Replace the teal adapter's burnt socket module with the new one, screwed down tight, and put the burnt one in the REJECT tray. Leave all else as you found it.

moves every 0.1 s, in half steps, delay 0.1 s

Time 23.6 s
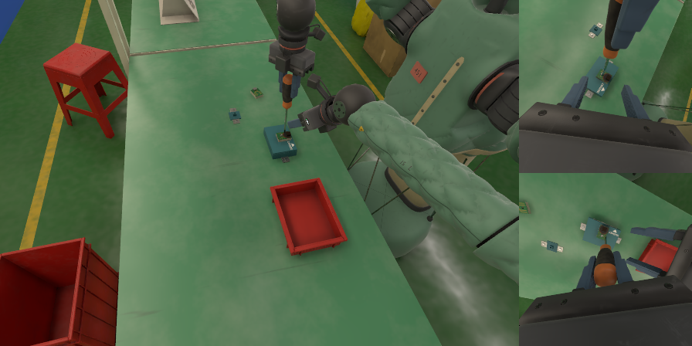C552 R520626420501600499573499432029e529529540 L528642408466573559587500550062e618600273

R502496504500586500500 L484538506496534499500
R503494502499596502500 L484540506496536499500
R503496502502596501500e536454462 L482538505497536501500
R502498501500596500500 L482538505497536501500
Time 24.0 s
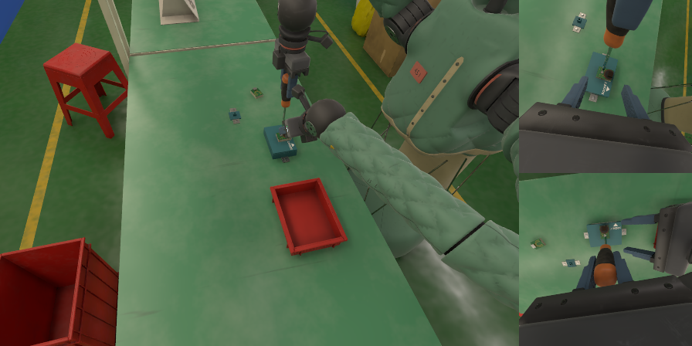C552 R520626421500600500520500402029e538519535 L524651409483575565597500525062e611608276

R502496501500574500500 L483538503496534499500
R502496504500536500500 L482536505496532499500e454534524
L485530504497526501500e462524520
R501498503 L491520503497518501500
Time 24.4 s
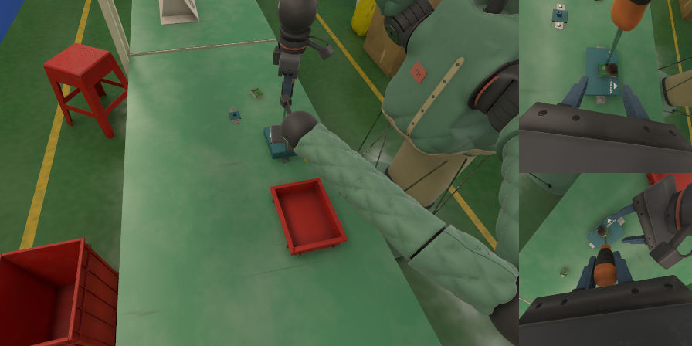C552 R520626420500600500477500403029e543513532 L520659409500576565600500500062e603614280

L496510502497510501500
hold
L502498501500502500500
hold
